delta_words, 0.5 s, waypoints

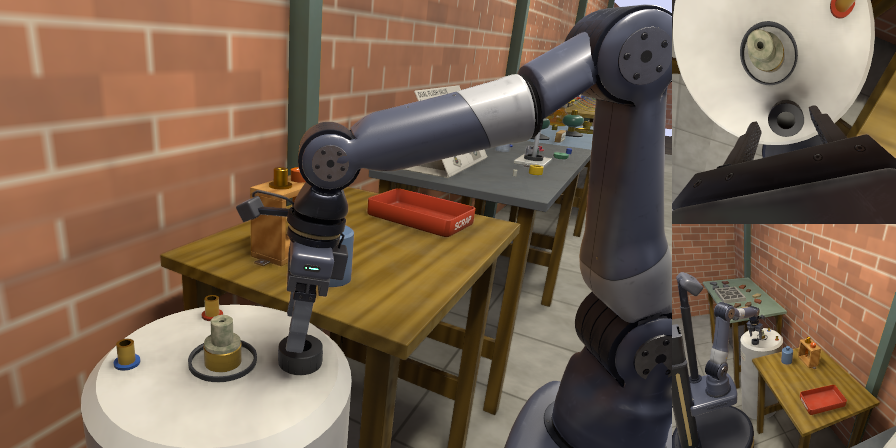R -35 344 573, -15 99 -1, -7 -1 100, 72. Base. Camera 402, 2 34 94, 100 -5 0

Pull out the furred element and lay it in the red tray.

R left 41 up 23 near 2 tipnear 1 cw 1 tipleft 24 B500500500
